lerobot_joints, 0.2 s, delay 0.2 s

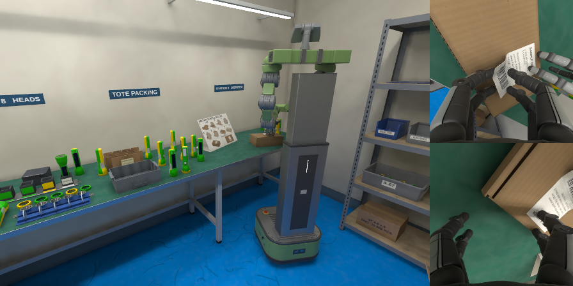R joints -12 37 14 30 160 110 19, 571 -30 77, -20 22 -95, -69 66 30, 118, tips 18 -64 147, 18 70 145, -18 67 146, -18 -64 147. L joints -32 -26 38 92 141 103 -17, 427 16 111, 34 -8 -94, 90 -27 35, 17, tips 19 18 146, 18 -15 146, -18 -17 146, -18 18 146. Torso joints 826. Base. Camera -1366 804 654, 94 -13 -32, -15 -99 -1
{"right_j1.pos": -11.7, "right_j2.pos": 36.8, "right_j3.pos": 14.3, "right_j4.pos": 30.3, "right_j5.pos": 159.6, "right_j6.pos": 109.7, "right_j7.pos": 19.4, "right_grip.pos": 94, "right_thumb_x.pos": 18.1, "right_thumb_y.pos": -64.0, "right_thumb_z.pos": 146.7, "right_index_x.pos": 18.4, "right_index_y.pos": 70.1, "right_index_z.pos": 145.2, "right_middle_x.pos": -18.4, "right_middle_y.pos": 66.7, "right_middle_z.pos": 146.4, "right_ring_x.pos": -18.4, "right_ring_y.pos": -64.3, "right_ring_z.pos": 147.1, "left_j1.pos": -32.0, "left_j2.pos": -25.6, "left_j3.pos": 38.5, "left_j4.pos": 91.9, "left_j5.pos": 141.4, "left_j6.pos": 102.5, "left_j7.pos": -17.1, "left_grip.pos": 13, "left_thumb_x.pos": 18.7, "left_thumb_y.pos": 17.7, "left_thumb_z.pos": 146.0, "left_index_x.pos": 18.4, "left_index_y.pos": -15.2, "left_index_z.pos": 145.8, "left_middle_x.pos": -18.4, "left_middle_y.pos": -17.4, "left_middle_z.pos": 145.6, "left_ring_x.pos": -18.4, "left_ring_y.pos": 17.7, "left_ring_z.pos": 145.8, "t1.pos": 826.1, "forward.pos": 0.0, "left.pos": 0.0, "turn_left.pos": 0.0}

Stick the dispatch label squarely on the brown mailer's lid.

{"right_j1.pos": -12.2, "right_j2.pos": 36.5, "right_j3.pos": 13.6, "right_j4.pos": 30.7, "right_j5.pos": 159.3, "right_j6.pos": 107.4, "right_j7.pos": 21.5, "right_grip.pos": 80, "right_thumb_x.pos": 18.1, "right_thumb_y.pos": -63.5, "right_thumb_z.pos": 146.7, "right_index_x.pos": 18.4, "right_index_y.pos": 51.8, "right_index_z.pos": 149.3, "right_middle_x.pos": -18.4, "right_middle_y.pos": 55.2, "right_middle_z.pos": 148.2, "right_ring_x.pos": -18.4, "right_ring_y.pos": -64.6, "right_ring_z.pos": 147.0, "left_j1.pos": -33.0, "left_j2.pos": -24.3, "left_j3.pos": 45.3, "left_j4.pos": 88.0, "left_j5.pos": 132.6, "left_j6.pos": 120.6, "left_j7.pos": -21.2, "left_grip.pos": 24, "left_thumb_x.pos": 18.7, "left_thumb_y.pos": 22.1, "left_thumb_z.pos": 146.7, "left_index_x.pos": 18.4, "left_index_y.pos": -23.5, "left_index_z.pos": 146.6, "left_middle_x.pos": -18.4, "left_middle_y.pos": -22.1, "left_middle_z.pos": 146.3, "left_ring_x.pos": -18.4, "left_ring_y.pos": 22.6, "left_ring_z.pos": 146.5, "t1.pos": 825.7, "forward.pos": -0.2, "left.pos": 0.2, "turn_left.pos": 0.0}
